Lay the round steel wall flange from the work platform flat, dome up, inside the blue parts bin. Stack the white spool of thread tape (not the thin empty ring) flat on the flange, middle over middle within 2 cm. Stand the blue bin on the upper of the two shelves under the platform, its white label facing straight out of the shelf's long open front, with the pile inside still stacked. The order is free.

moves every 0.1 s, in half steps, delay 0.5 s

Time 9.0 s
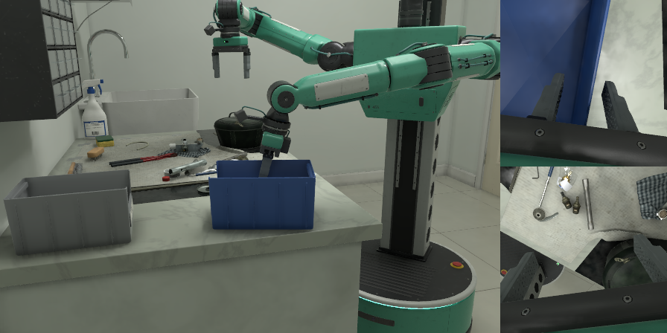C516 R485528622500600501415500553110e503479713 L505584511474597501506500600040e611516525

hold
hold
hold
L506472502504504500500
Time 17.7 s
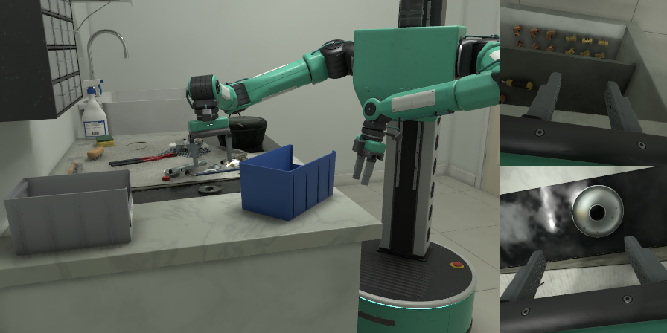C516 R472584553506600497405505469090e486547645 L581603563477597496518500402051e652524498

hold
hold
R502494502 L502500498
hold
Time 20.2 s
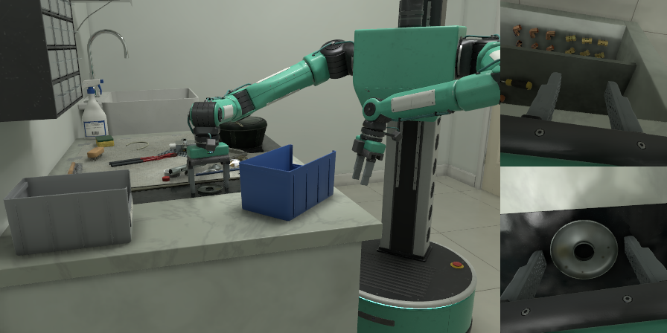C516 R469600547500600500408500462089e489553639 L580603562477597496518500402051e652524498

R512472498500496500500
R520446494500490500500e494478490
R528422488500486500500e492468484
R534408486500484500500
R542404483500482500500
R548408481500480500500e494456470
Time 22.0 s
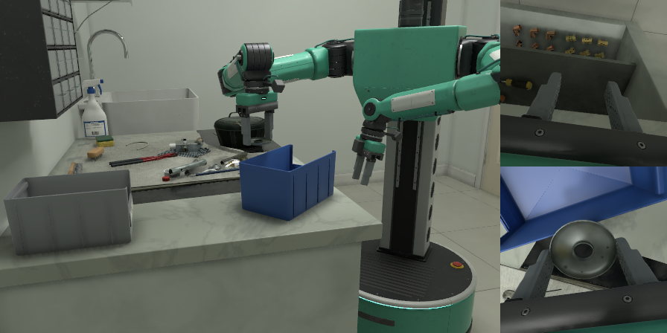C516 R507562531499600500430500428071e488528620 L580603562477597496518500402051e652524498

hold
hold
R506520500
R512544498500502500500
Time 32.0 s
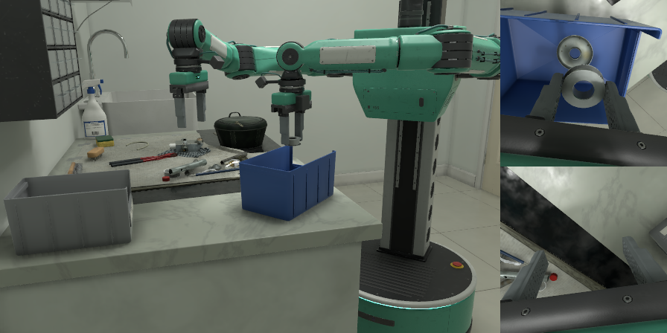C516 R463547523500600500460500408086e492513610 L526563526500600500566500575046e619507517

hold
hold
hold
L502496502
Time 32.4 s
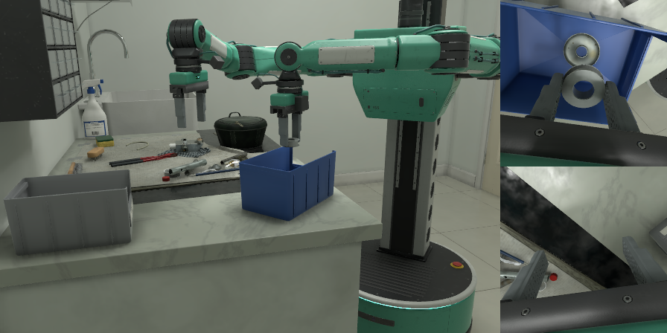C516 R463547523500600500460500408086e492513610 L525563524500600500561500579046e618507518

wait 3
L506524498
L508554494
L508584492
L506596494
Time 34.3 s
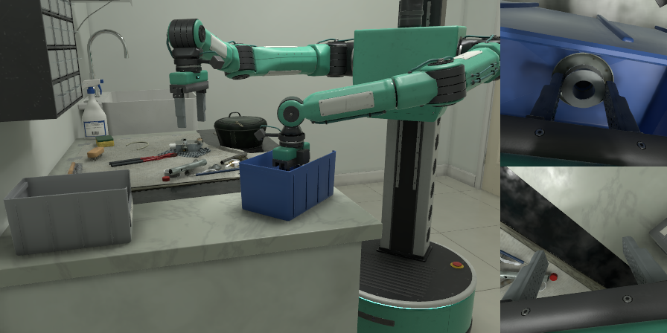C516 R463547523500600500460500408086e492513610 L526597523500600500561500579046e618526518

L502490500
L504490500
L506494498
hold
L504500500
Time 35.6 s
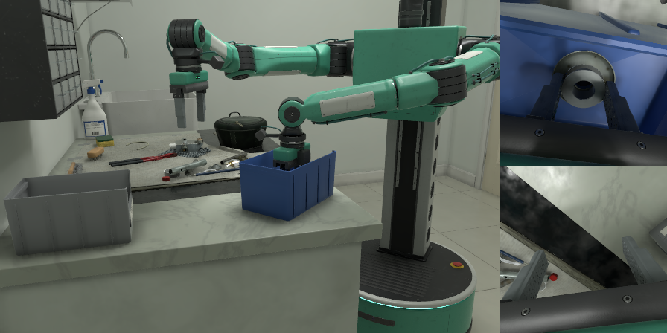C516 R463548523500600500460500408086e492513610 L526597523500600500561500579046e618526518

L504494502
hold
L502496500500500500514
hold
hold
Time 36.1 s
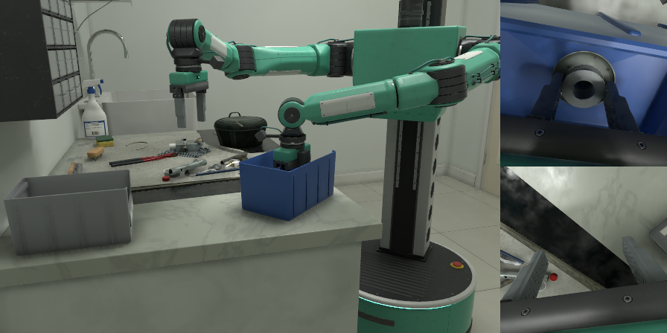C516 R463548523500600500460500408086e492513610 L526598523500600500561500579046e618526518

hold
L504494500
L504470500
L502440500
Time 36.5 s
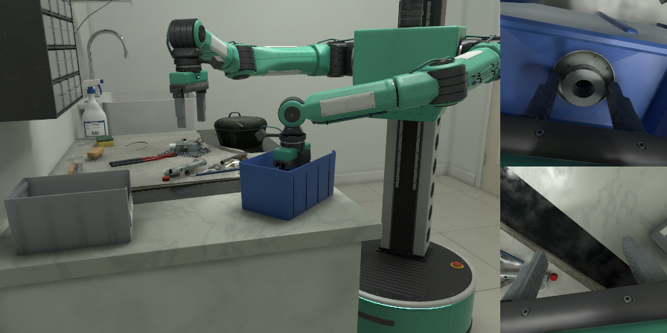C516 R463547523500600500460500408086e492513610 L526597523500600500561500579060e618526518

L502414502
L504396502
L506390502500498500500
L510394506502496502497
L526422518508486510500
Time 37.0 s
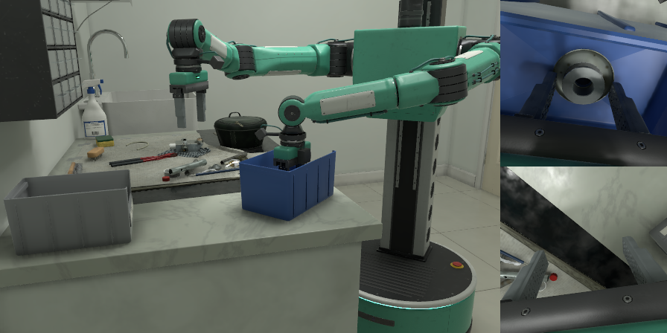C516 R463548523500600500460500408086e492513610 L526595522500600500561500579060e619524518

L542454531512476518500
L548474533514472520500
L548484531514470520500
L546490529512470522500
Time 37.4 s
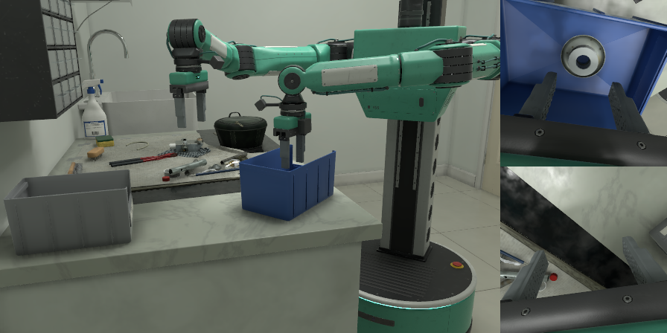C516 R463547523500600500460500408086e492513610 L527574523500600500561500580060e620513516

L546492525510470522500
L546490523508470522500
L546490517506470522497
L546490511506470522500
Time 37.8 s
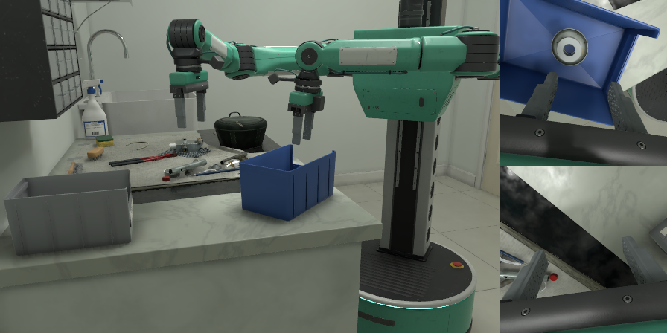C516 R463547523500600500460500408086e492513610 L533562528488599506548501588057e632509508

L546488505504470522500
L544486495502468520500
L542484487502468518500
L538482480500468516500
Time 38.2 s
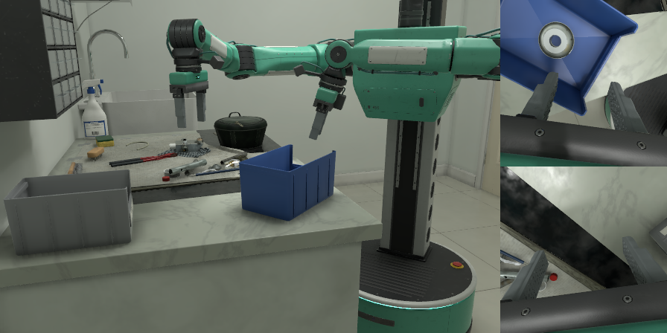C516 R463547523500600500460500408086e492513610 L543560533470595508527500596057e648510499

L534482474498466516497
L526484474498464514500
L518486478498464512500
L510488486496464512500
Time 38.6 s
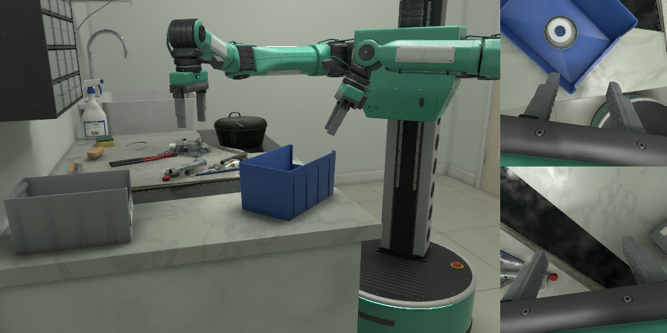C516 R463547523500600500460500408086e492513610 L553557534453588501503501600054e662511494

L504492492494464512500e484500502
L500498502492466512500e468500506
L496502510492466514497
L494504514492464514500
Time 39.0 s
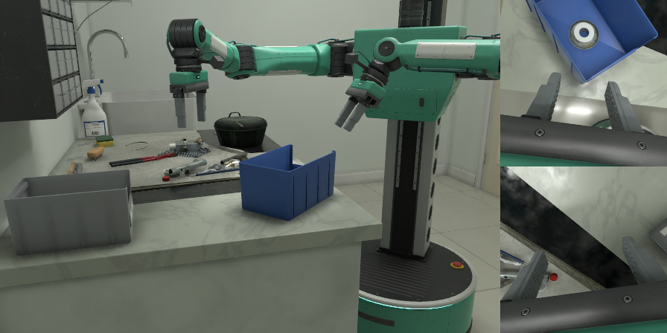C516 R463547523500600500460500408086e492513610 L560554529444582487478500597051e672512493

L492508516490464512497
L490516518490466510500
L490522516490468510500
L494526510492474508500
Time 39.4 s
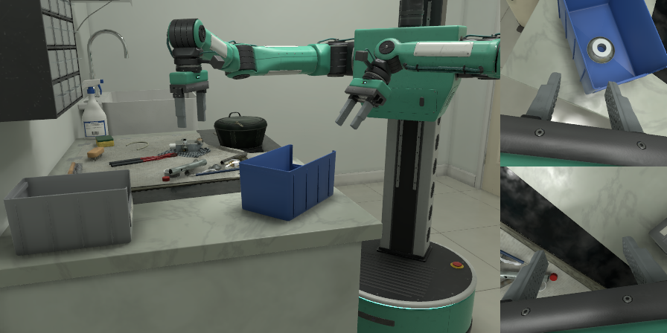C516 R463547523500600500460500408086e492513610 L560552527443576469452500588051e669511493

L498528506494480506500
L500516502496490504500
hold
hold
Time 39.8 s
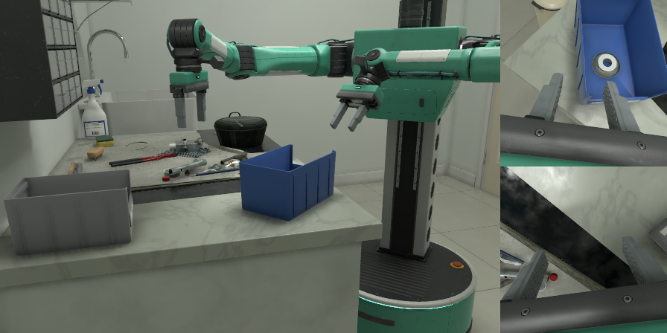C516 R463547523500600500460500408086e492513610 L558555530447568449431500572047e656515496

hold
L492516488e502504500
L482536474500500500497e500512502
L476546466
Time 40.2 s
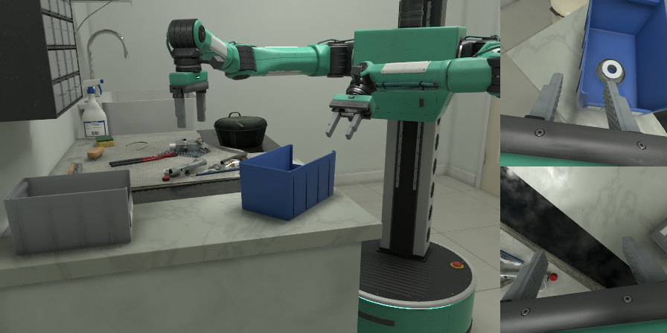C516 R463548523500600500460500408086e492513610 L557560531452563439421500561047e647519499

L472548464
L474544464
L478540470500502500496
L480532472
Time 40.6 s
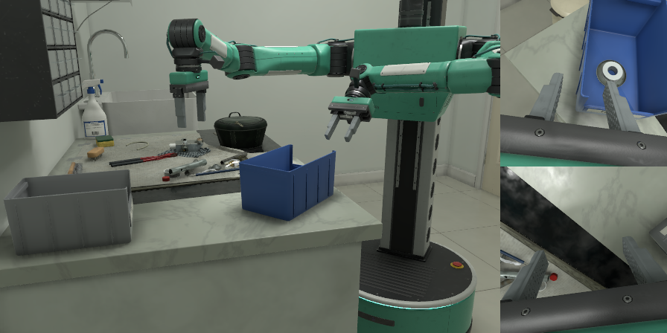C516 R463547523500600500460500408086e492513610 L555563530452563439421500561045e647519499

L484526478
L492514488
hold
hold
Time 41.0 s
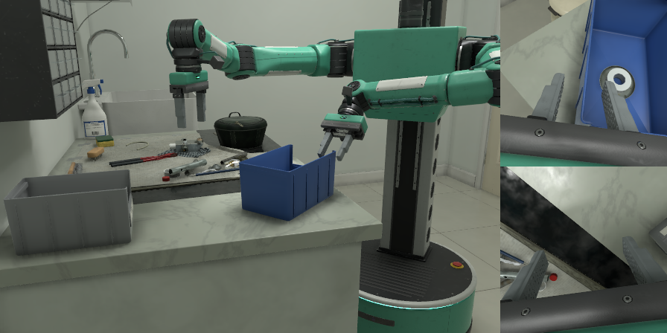C516 R463548523500600500460500408086e492513610 L549573522452563439421500561040e648524499

L504496500500500500460
L502498500
hold
hold
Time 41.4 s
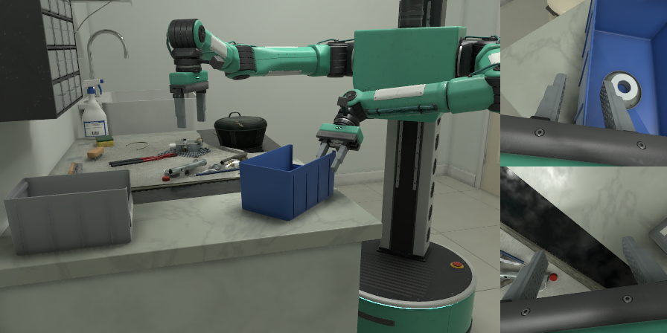C516 R463548523500600500460500408086e492513610 L546578518452563439421500562040e648527500

L504500500
hold
L504500500498500498500
hold
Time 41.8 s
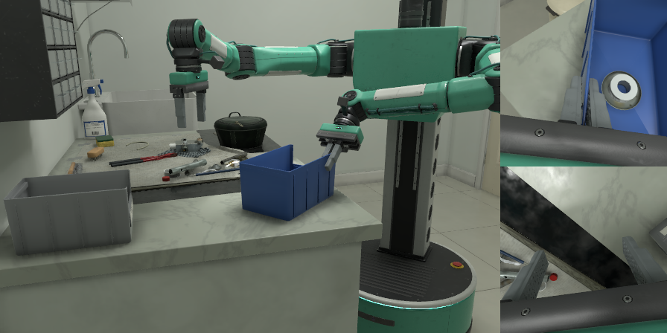C516 R463547523500600500460500408086e492513610 L546578518452563439421500562003e648527500

hold
L504486498498502498500
L506474494
L508468492500504502500e516480492
L508470490500504506500e522482490
L508480494500502506500
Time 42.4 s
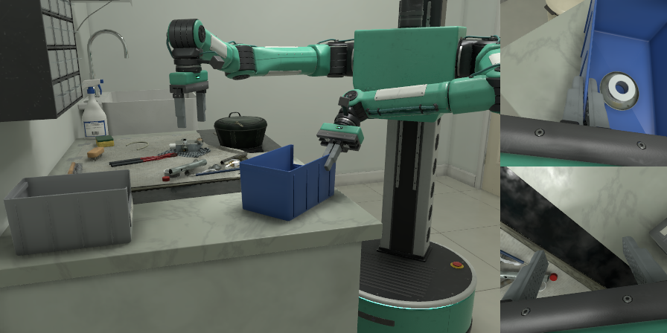C516 R463548523500600500460500408086e492513610 L546578518451563440421498561003e648528499

hold
hold
L500496500500500504500
hold
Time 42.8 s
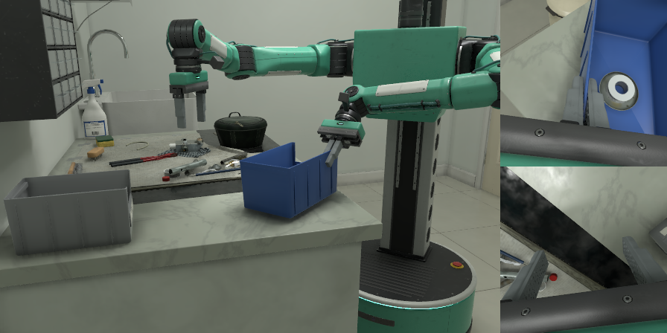C516 R463548523500600500460500408086e492513610 L547575516451564440422500563003e650525499

L504494498500502504500
L512484490500506506500
L520476478502510506500
L526474472502512506500
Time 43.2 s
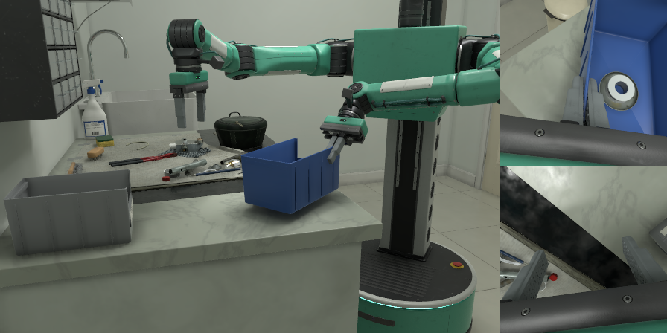C516 R463548523500600500460500408086e492513610 L548573516450563441423499564003e652524498

L528476470500514504500
L530478472500516504500
L532482472500516504500
L536484474500516504500e562484493
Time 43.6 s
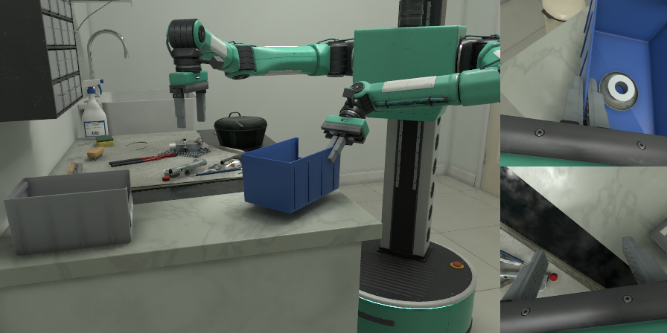C516 R463548523500600500460500408086e492513610 L548572514448563442425497566003e654523497

L536486478500516502500e560482495
L538486480500516502500
L540488484498516504500
L544492489500516504500
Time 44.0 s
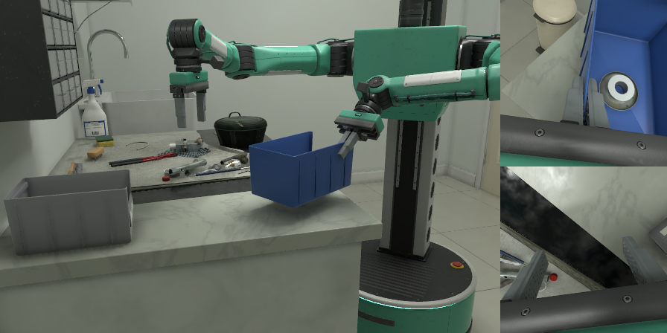C516 R463547523500600500460500408086e492513610 L554567508441563450433496574003e668520493

L546492493500516502500
L546490495500514502500
L546492501500514504500
L548494505500514504500e562486511
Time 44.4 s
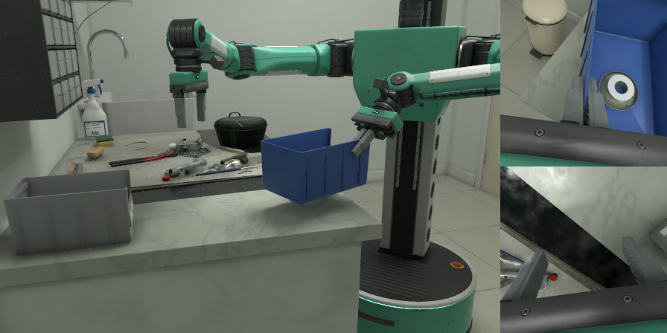C516 R463547523500600500460500408086e492513610 L561565503435563458443496582003e682516492

L550496509500514502500e558486513
L550496513500514502500
L552500517502514502500
L552498519502514504500
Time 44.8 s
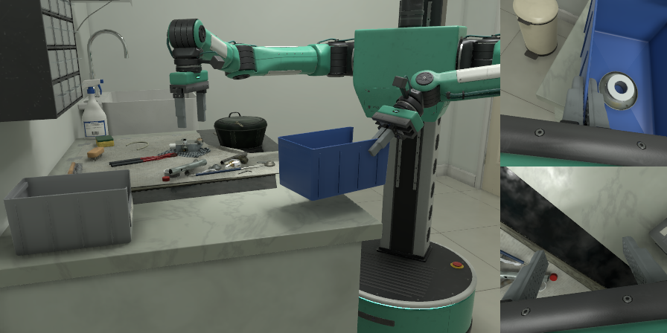C516 R463547523500600500460500408086e492513610 L571564501430563466454496589003e697515492

L552502521500514502500
L552506523500514502500
L552506525502514502500
L554510525502514502500e554492527
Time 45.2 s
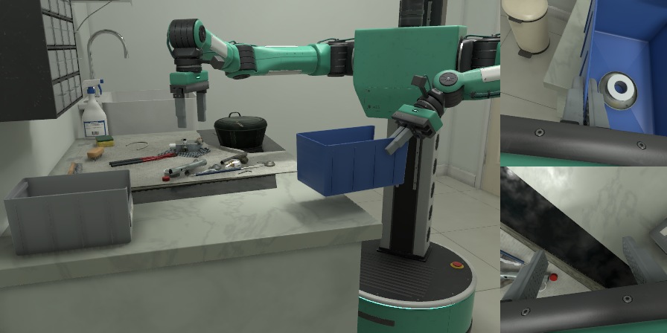C516 R463548523500600500460500408086e492513610 L582564502426563475465496593003e711512495

Re506500492 L554512529500514502500e550494527
L554520531500514504500
L554526533502514504500
L556540535502516502500
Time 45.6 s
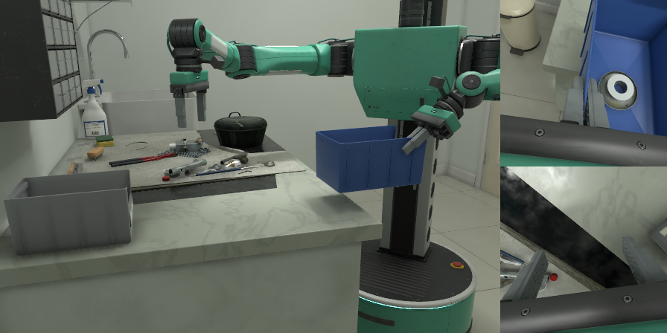C516 R463547523500600500460500408086e492513610 L593565506424563483476496597003e724512500

L554552535502518502500
L546570531502518502500
L536586524500516500500
L524600518500514500500
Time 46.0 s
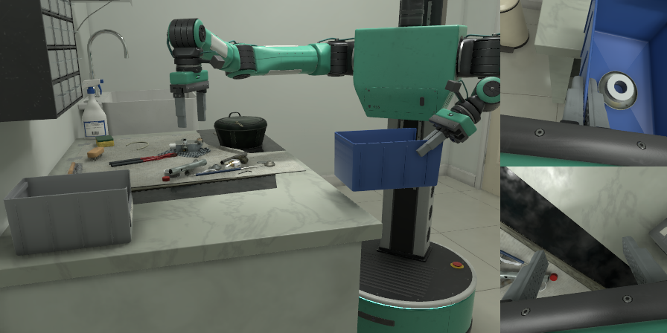C516 R463547523500600500460500408086e492513610 L604569512422563492487497599003e737511506

L512604514502512502500
L502606510502510502500
L494606506502508500500
L488604504502508500500
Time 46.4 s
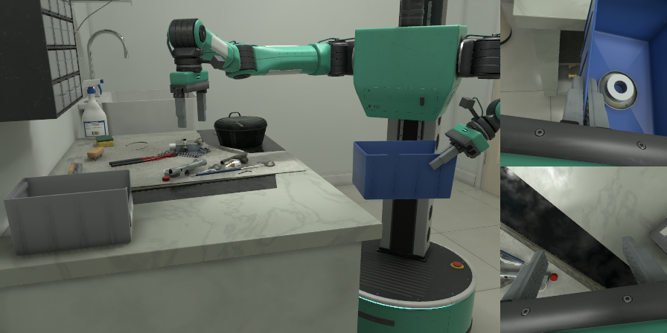C516 R463547523500600500460500408086e492513610 L616581519422562503501496600003e746514512

L486604506502508500500
L484604508502506500500
L484602514502504502500
L480598524502504502500
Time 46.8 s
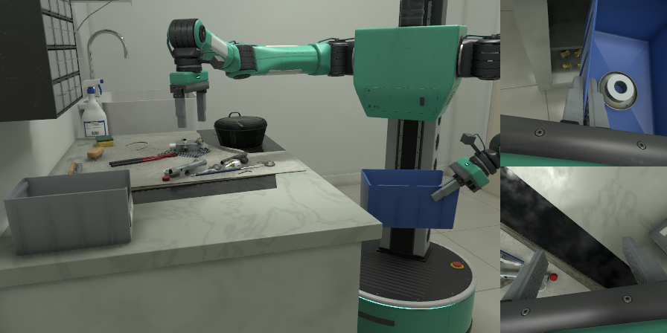C516 R463547523500600500460500408086e492513610 L619604521422562510510497599003e742523509

L472592532502506500500
L450574537
L428554537502502502500
L410536533
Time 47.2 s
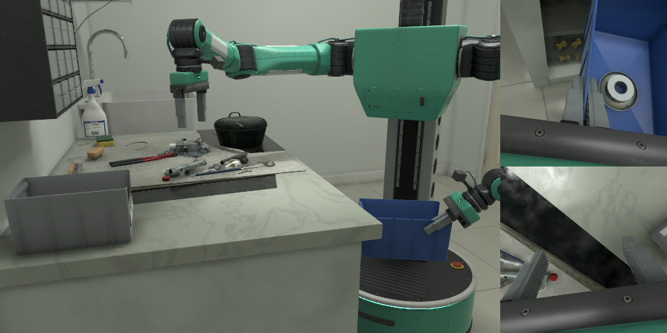C516 R463547523500600500460500408086e492513610 L616628521423563514516497599003e731536505

L398520527
L394512519e406542497
L394508513504496502500
L400502505502492502500
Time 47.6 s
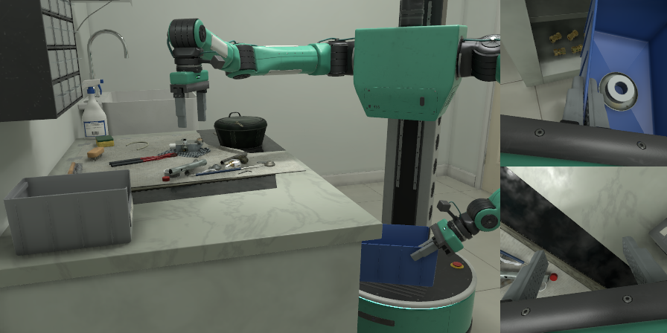C516 R463547523500600500460500408086e492513610 L609649526424563516519497598003e721555507

L412502503502490502500
L424500499502488502500
L432498497504488502500e446532521
L442498495504486502500e452528521
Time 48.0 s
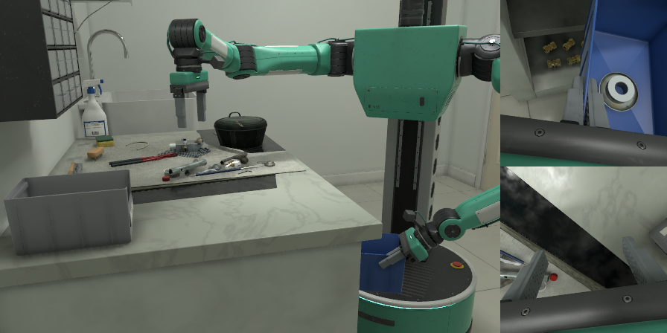C516 R463547523500600500460500408086e492513610 L588657532424563516519497598003e706570511

L446496493502486502500e458530529
L450498495502486504500
L450496493502486504500
L450498491502484502500
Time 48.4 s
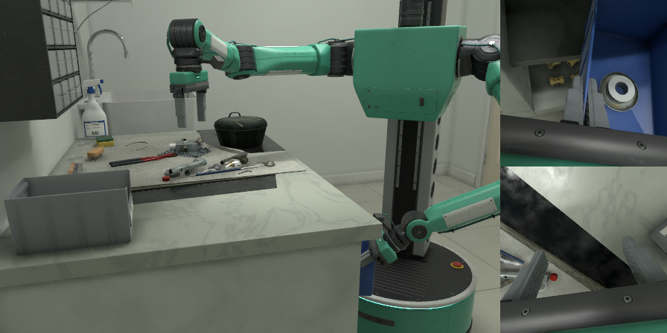C516 R463547523500600500460500408086e492513610 L568658531423563510511497599003e693582518

L448498489502484502500
L446498489502486502500
L440496487502486504500
L436498487502488504500e430504521
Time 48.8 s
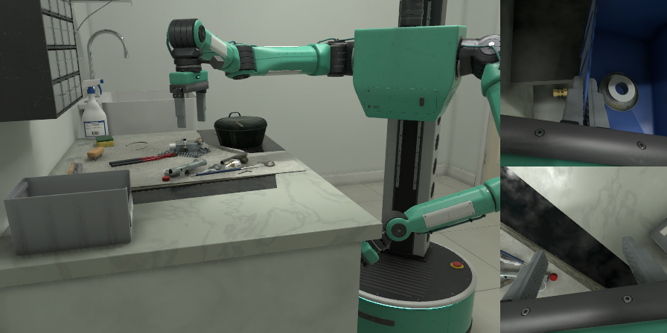C516 R463547523500600500460500408086e492513610 L555659530422563502500497600003e684590526

L434498487502490502500
L432496483502492502500
L436498487502494502500
L444496487502496504500
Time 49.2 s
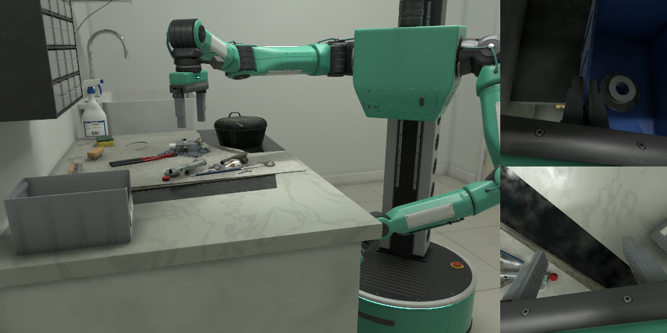C516 R463548523500600500460500408086e492513610 L543660527423563493488497599003e674597535

L456498489
L476504492498500502500
L494510498496500500500
L502506502
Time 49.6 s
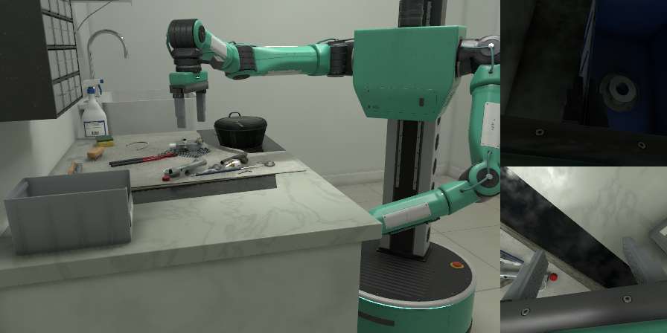C516 R463548523500600500460500408086e492513610 L529661524424563487480496598003e659597540

hold
hold
L502498500498500500539
L502496500
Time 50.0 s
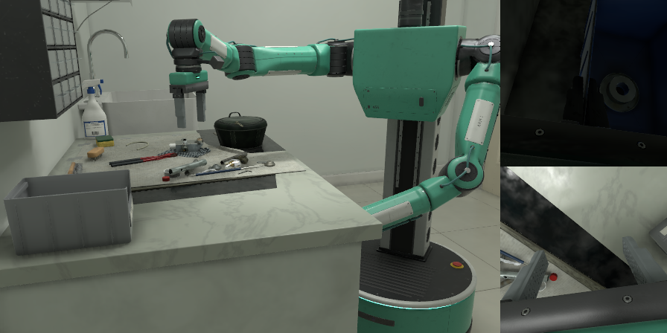C516 R463548523500600500460500408086e492513610 L519663521424563485478497598003e646594543

hold
L506498502
L526498506
L554498513
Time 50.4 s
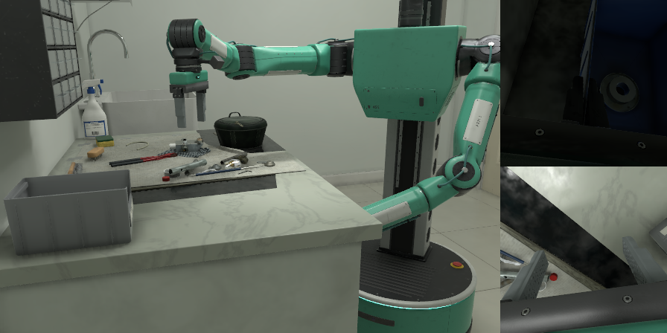C516 R463547523500600500460500408086e492513610 L519664522424563485478498598003e646593543

L582498519
L596498523
L602498523e608534517
L598498523e602536535
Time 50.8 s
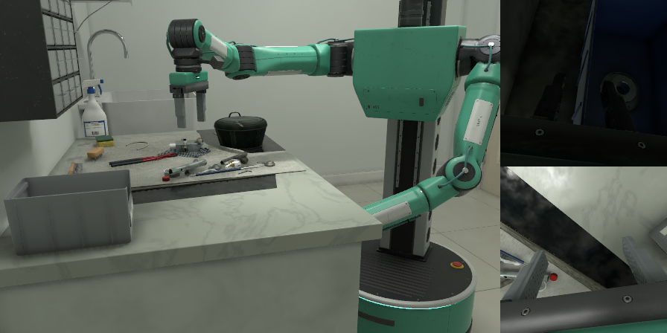C516 R463548523500600500460500408086e492513610 L520664522424563484478498598042e646594544

L580500519e580528537
L556500513e554516527
L528498506
L510500502
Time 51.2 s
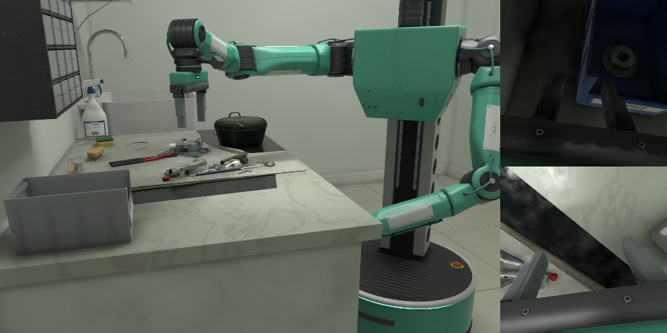C516 R463547523500600500460500408086e492513610 L537663526424563484478499598042e664601544

hold
hold
hold
hold
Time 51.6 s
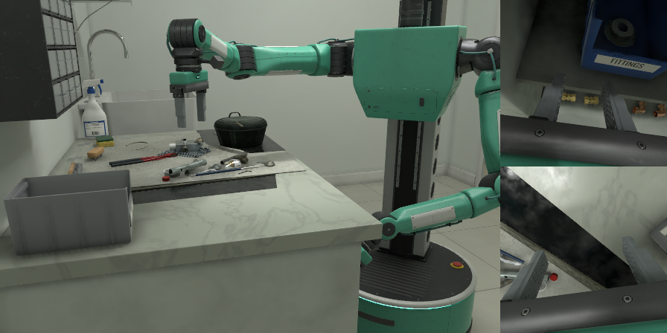C516 R463547523500600500460500408086e492513610 L552663529424563484478499598042e683607551

hold
hold
hold
hold
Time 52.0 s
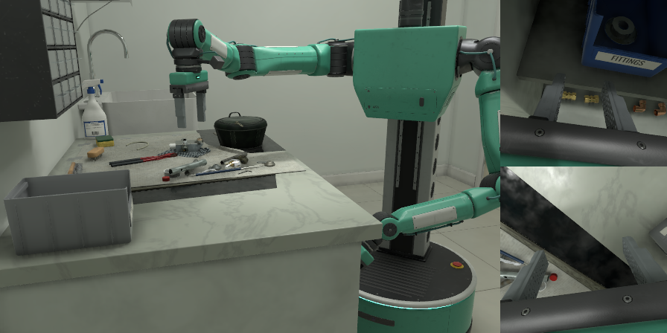C516 R463548523500600500460500408086e492513610 L553664529424563484478499598042e684607551

hold
hold
hold
hold
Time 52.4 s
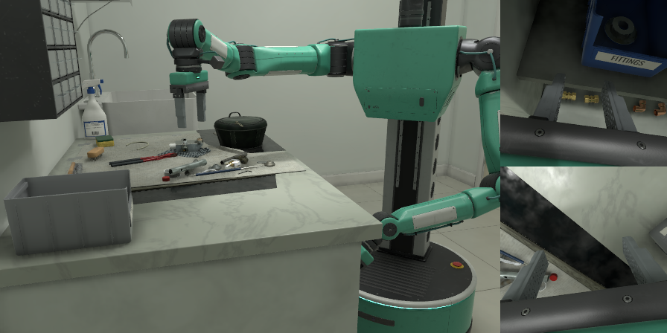C516 R463548523500600500460500408086e492513610 L553664529424563484478499598042e684607551

hold
hold
hold
hold
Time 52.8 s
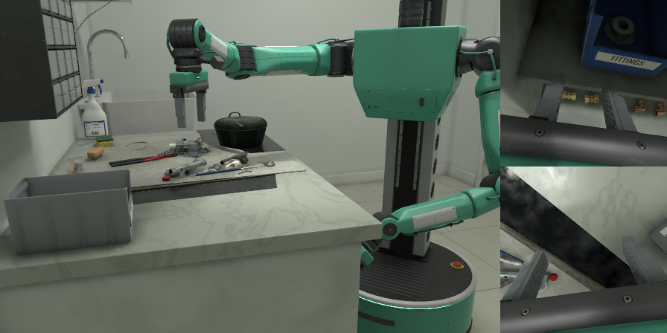C516 R463548523500600500460500408086e492513610 L553664529424563484478499598042e684607551

done
